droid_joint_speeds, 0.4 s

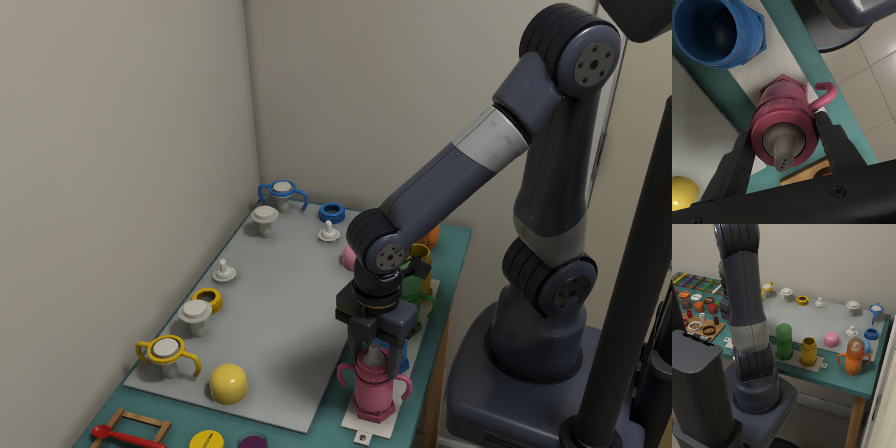R joints -47 11 115 0 54 -34, 260 218 111, 0 0 -100, -99 14 0, 56. Torso joints 478. Base. Camera -20 899 883, 37 -73 -58, -90 -44 -1

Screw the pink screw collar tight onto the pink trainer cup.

[0.00, 0.00, 0.01, 0.00, -0.01, 2.02, 0.51, 0.000, 0.000, 0.000, 0.000]
